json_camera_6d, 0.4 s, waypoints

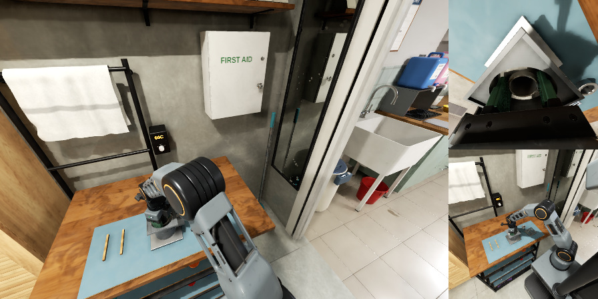R -260 295 705, -1 83 55, 23 -54 81, 47. Base. Camera 728, 0 -84 -55
{"arm": {"position": [-0.260, 0.295, 0.705], "rotation": [-0.974, -0.135, 0.183, 0.228, -0.535, 0.813], "gripper": 0.047}, "base": [0.000, 0.000, 0.000]}

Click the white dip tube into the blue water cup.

{"arm": {"position": [-0.260, 0.294, 0.704], "rotation": [-0.974, -0.137, 0.182, 0.227, -0.535, 0.813], "gripper": 0.062}, "base": [0.000, 0.000, 0.000]}
